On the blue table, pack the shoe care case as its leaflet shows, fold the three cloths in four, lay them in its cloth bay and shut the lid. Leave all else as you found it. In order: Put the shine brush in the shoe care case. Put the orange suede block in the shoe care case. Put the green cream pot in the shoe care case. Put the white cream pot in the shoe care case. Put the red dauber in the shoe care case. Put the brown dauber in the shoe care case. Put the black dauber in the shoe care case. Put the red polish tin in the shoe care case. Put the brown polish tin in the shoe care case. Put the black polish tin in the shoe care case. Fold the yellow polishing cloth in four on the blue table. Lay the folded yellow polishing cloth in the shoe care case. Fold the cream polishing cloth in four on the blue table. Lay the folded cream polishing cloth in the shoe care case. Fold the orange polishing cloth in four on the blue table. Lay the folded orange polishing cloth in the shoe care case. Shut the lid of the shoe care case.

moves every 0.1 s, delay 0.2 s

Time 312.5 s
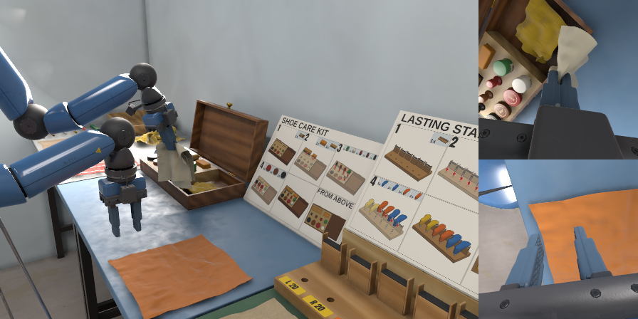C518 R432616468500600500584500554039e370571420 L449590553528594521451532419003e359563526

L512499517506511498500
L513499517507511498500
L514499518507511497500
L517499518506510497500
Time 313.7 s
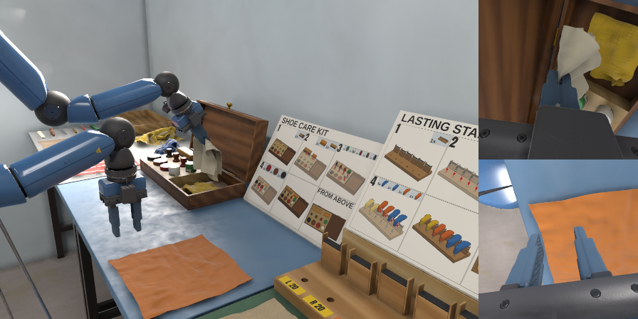C518 R432616468500600500584500554039e370571420 L472593578546584530431555453003e370556535

L510515507
L507514504
L504512502
L502506501
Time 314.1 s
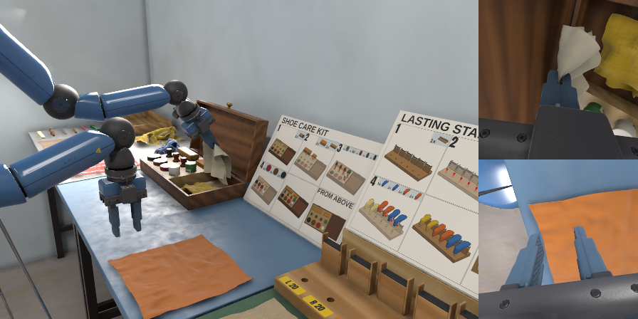C518 R432616468500600500584500554039e370571420 L478599583548582531430557457003e375551537

hold
hold
hold
L496502497
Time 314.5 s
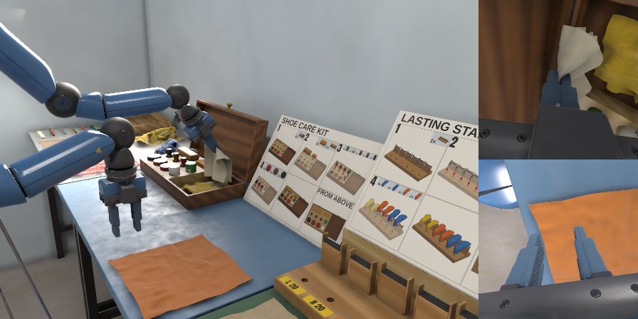C518 R432616468500600500584500554039e370571420 L479601583548582531430557457003e376550538

L492505495
L490506494
L489507493
L488508492
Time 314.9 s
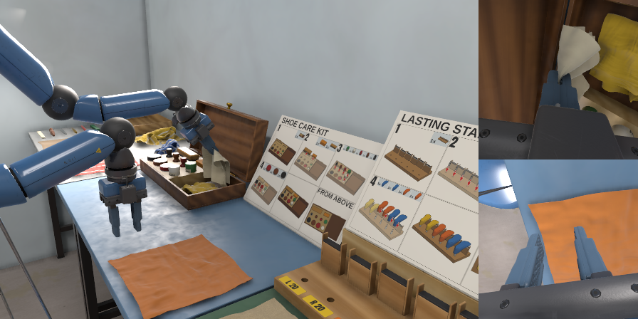C518 R432616468500600500584500554039e370571420 L477603582548582531430557457003e374552537

L487509492
L488509492
L489510492
L489511493
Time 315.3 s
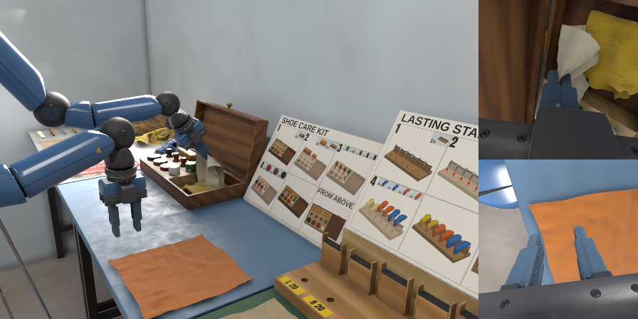C518 R432616468500600500584500554039e370571420 L472606578548582531430557457003e369556534

L490512494
L491513494
L492513494
L491514495501500499500
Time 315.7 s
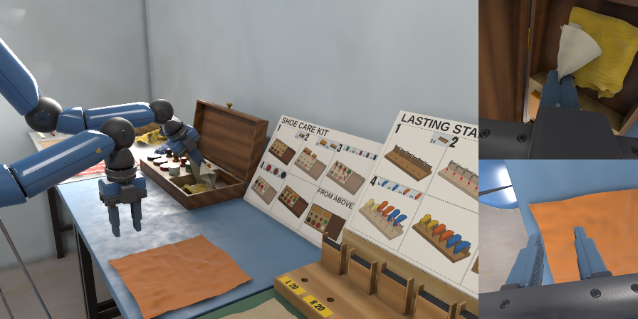C518 R432616468500600500584500554039e370571420 L467611575548582531430557457003e364560532

L492514495
L493514495501500499500
L494513496501500498500
L494512497501500498500
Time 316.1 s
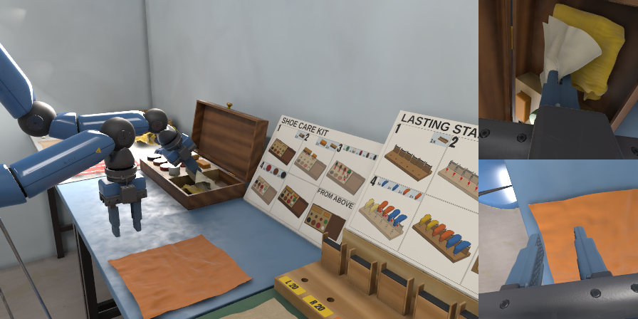C518 R432616468500600500584500554039e370571420 L464618573549581532431558458003e360562530

L496510498501500498500
L497508498
L497507498501500499500
hold
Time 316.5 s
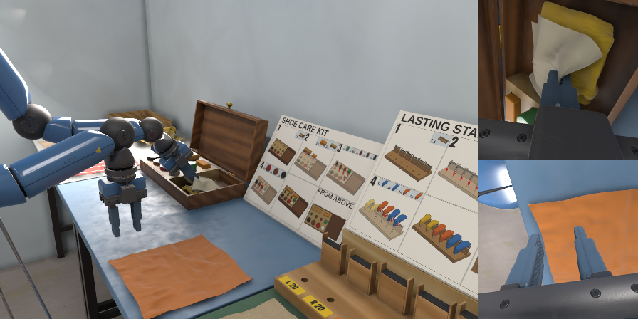C518 R432616468500600500584500554039e370571420 L462623572551579533432561458003e357563529

hold
hold
L500500500
L500500500500500500515
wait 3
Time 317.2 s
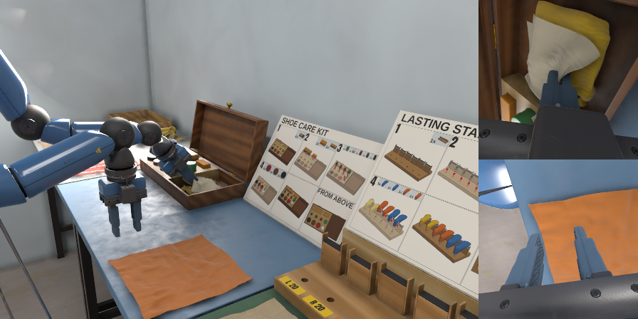C518 R432616468500600500584500554039e370571420 L461624571551579534433561459003e356564529

hold
hold
hold
hold
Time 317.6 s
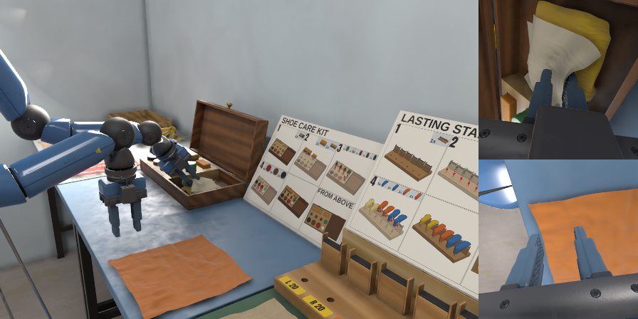C518 R432616468500600500584500554039e370571420 L461624571551579534433561459018e356564529

L494497496
L488493492500500500506
L485488491498500504500
L486482491495500507512
L491477494494500509500
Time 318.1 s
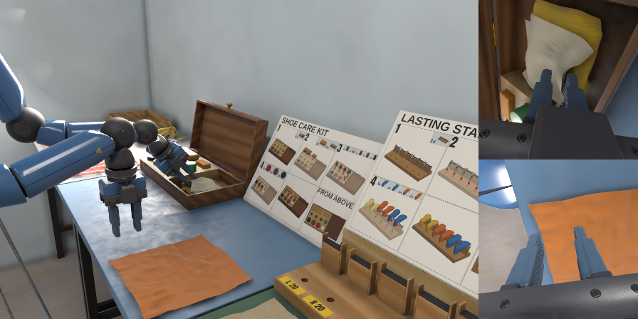C518 R432616468500600500584500554039e370571420 L458622569551579533432561458018e352565527

L496476497494500510515
L500478498494500510500
L500481498494500508503
L500485498496500506500
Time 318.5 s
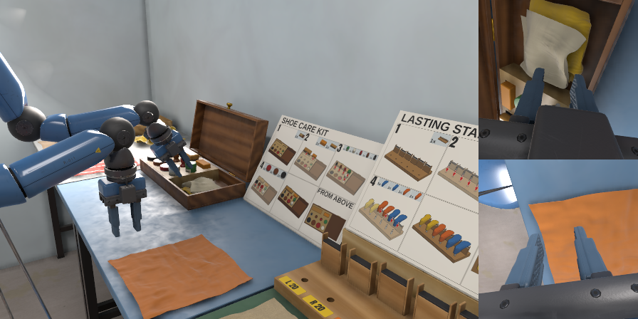C518 R432616468500600500584500554039e370571420 L454612567540588526425547454035e354565528

L499488499497500505500
L500492499
L500497500
hold
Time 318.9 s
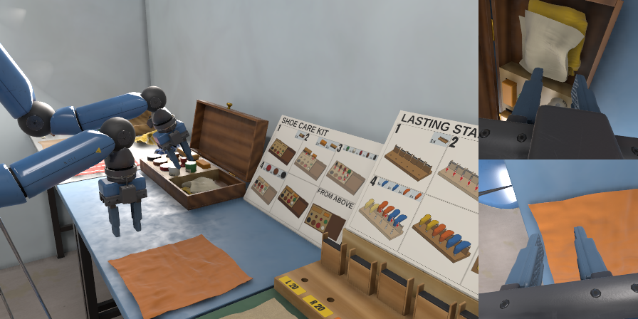C518 R432616468500600500584500554039e370571420 L454606566532593521421538451038e360562530

hold
R505500496 L499500488499500502500
R510500491 L499501473498500503500
R514500487500501500500 L499502463497500504500
R516501485 L498503457496500506500
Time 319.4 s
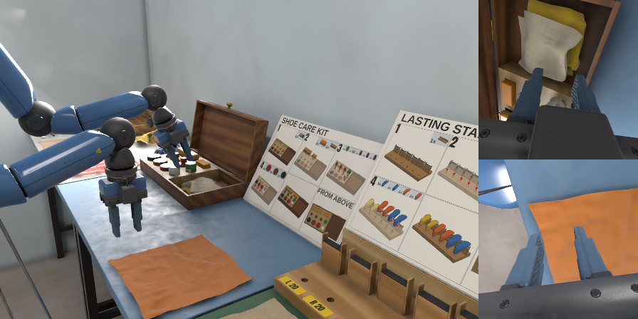C518 R433616467500600500584500554039e370571421 L454606564530593520421536451038e360562530

R518501484 L497504454496501506500
R520502484 L497505454496501506500
R520502485500501499500 L497506454496500506500
R521502485 L498506454496500506503
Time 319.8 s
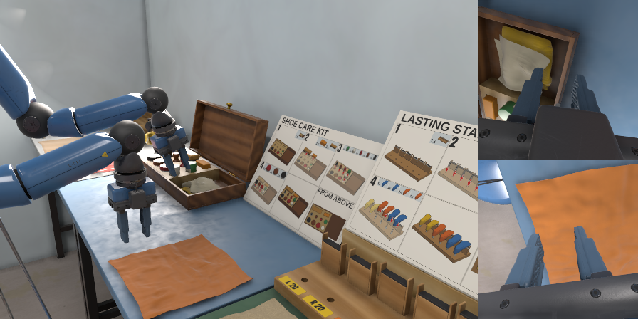C518 R440616461500600500585500553039e371571423 L453607546523596515418528450038e361562525

R522502484 L498507454496500506500
R522503484 L498507454496500505500
R522503485 L498507454496500504500
R523504485 L498508454497500504500
